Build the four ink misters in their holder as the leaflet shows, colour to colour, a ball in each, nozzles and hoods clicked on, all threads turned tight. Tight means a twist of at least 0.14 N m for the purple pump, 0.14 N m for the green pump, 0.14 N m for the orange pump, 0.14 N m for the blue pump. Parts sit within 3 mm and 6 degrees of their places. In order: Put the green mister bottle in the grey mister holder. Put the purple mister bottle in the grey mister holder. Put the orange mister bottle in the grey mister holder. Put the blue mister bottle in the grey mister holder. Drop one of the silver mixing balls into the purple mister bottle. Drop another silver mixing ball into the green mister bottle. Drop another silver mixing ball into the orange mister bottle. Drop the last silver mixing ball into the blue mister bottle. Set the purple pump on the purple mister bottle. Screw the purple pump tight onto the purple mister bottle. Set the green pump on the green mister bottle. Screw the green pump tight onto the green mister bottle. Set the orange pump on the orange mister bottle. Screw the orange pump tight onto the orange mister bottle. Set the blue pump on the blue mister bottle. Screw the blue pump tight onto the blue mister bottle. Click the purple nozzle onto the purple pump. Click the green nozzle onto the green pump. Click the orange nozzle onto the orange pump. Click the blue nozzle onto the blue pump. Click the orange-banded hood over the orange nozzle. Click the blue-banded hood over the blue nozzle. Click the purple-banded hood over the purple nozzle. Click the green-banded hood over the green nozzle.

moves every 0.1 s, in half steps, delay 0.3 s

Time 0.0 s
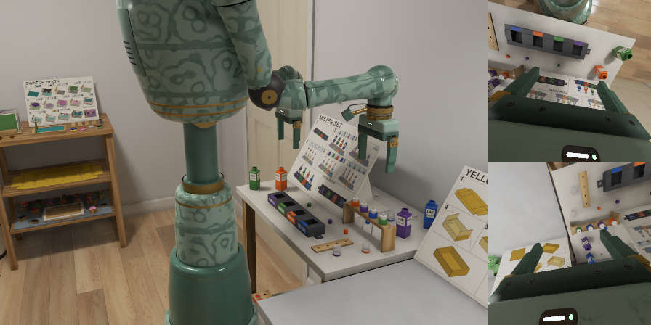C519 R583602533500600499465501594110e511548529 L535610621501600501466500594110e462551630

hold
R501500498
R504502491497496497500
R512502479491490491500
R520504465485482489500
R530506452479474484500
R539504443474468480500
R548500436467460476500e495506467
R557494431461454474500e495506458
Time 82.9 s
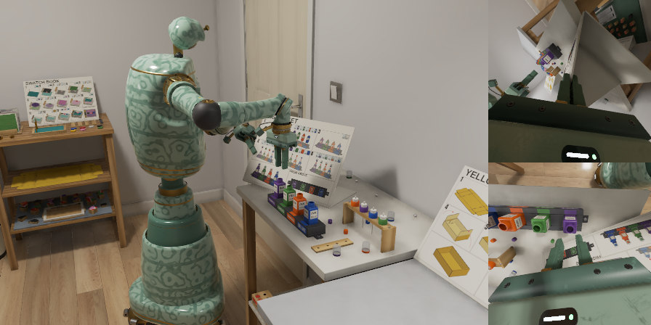C519 R527636625500600500441500581023e469575583 L508642691537553423560550563003e457639794

hold
L494494509
L490484520
L486478532
L480472537
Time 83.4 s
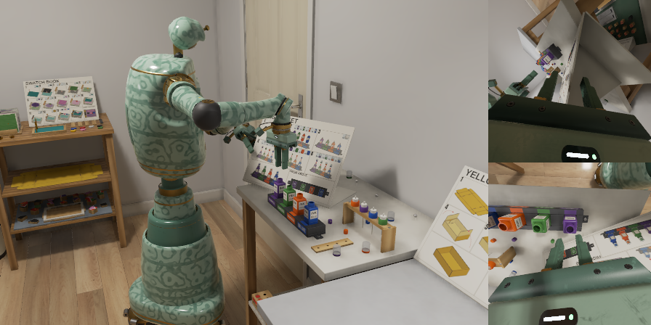C519 R527636625500600500441500581023e469575583 L507641691536553423560550562044e458639794

L482474537
L487480526
L491488515
hold
hold
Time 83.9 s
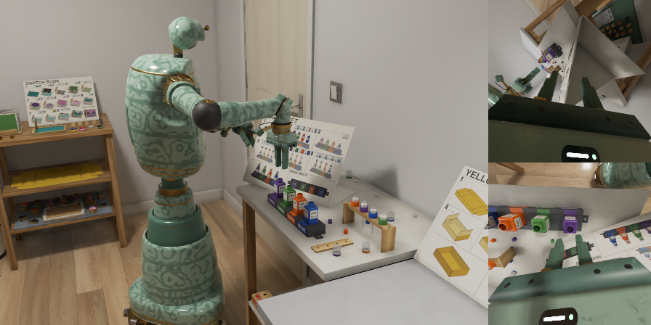C519 R527635625500600500441500581023e469575583 L503635700536553423560550563044e456637802

L500500500
hold
L500502512502498500500
L498504530506496501500
L505510558511494504500
L516514585517490507500
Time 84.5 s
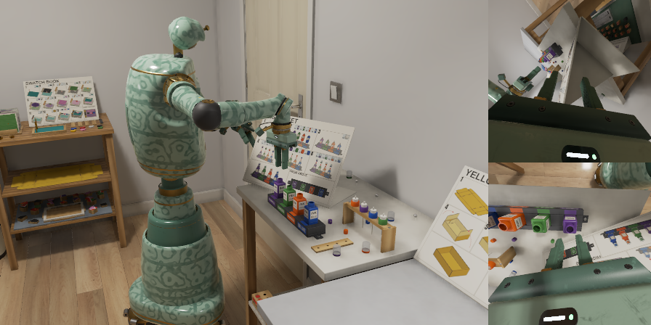C519 R527636625500600500441500581023e469575583 L503635703536554424559550564044e456636804

L529516602520488510500
L544518607522486511500
L554518607524486511500
L559518603522486513500
L557516601522486513500
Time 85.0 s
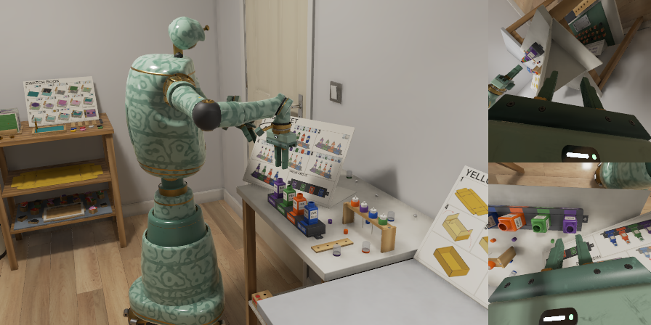C519 R527635625500600500441500581023e469575583 L510639726539569439548542577044e456628818

L555516605522486513500
L546516607520486514500
L533516611519486516500
L510516614519486516500
L480518612519486516500e465466542
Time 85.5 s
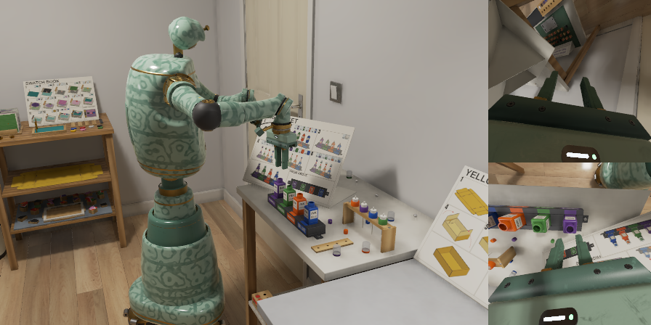C519 R527636625500600500441500581023e469575583 L524644751537582456535531588044e458615830

L451518602519486516500
L430516594519486518500
L418516586518486520500
L411516580517486520500
L407514577516486522500
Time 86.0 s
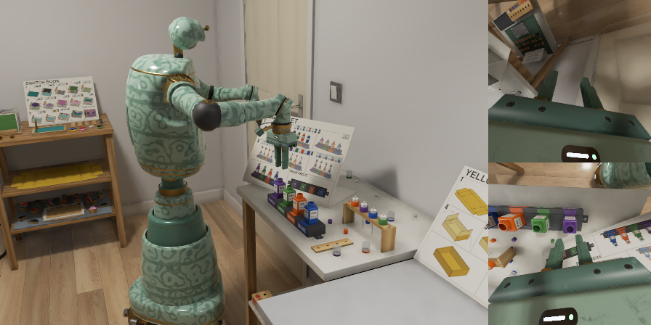C519 R527636625500600500441500581023e469575583 L518648780528593476519519596044e448604842

L407514579514486521500
L414516583514486521500
L421516588514486523500
L437514581510488520500
L458510567507492516500
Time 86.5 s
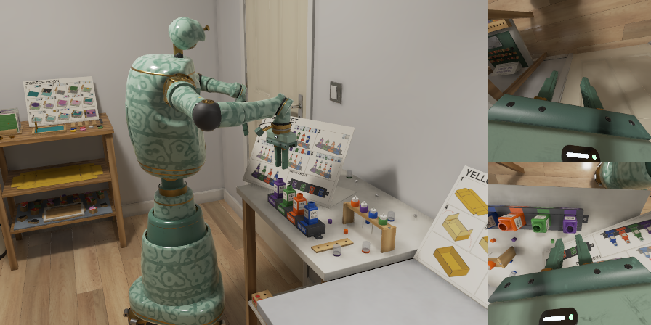C519 R527635625500600500441500581023e469575583 L495652802513599492504507600044e431589851

L476508548506494511500
L488504530505496507500
L493502515
hold
hold
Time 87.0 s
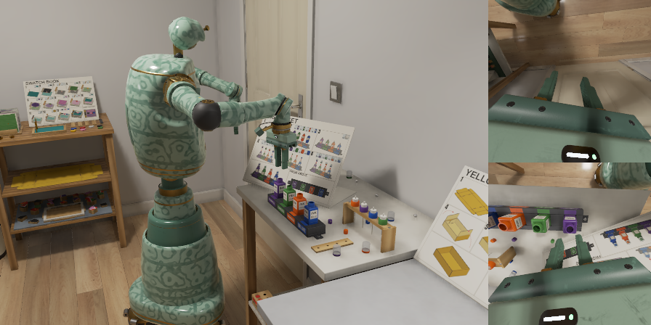C519 R527636625500600500441500581023e469575583 L485655819500600500495500600044e424580853

hold
hold
hold
L502498500
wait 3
B500500497
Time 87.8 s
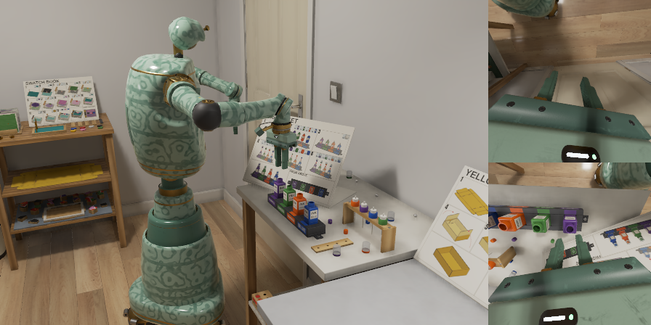C519 R527636625500600500441500581023e469575583 L485655819500600500495500600044e424579853

B501500490
B503499479
B504498468
B505497458
B507496449
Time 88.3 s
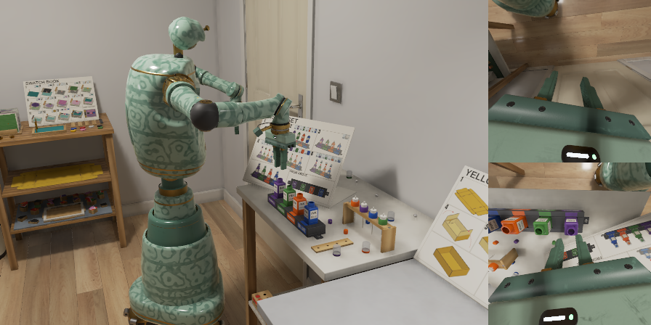C519 R524635620500600500445500583023e465575581 L490655816500600500500500600044e429579853

B508495440
B508495433
B509495427
B509494423
B510494420
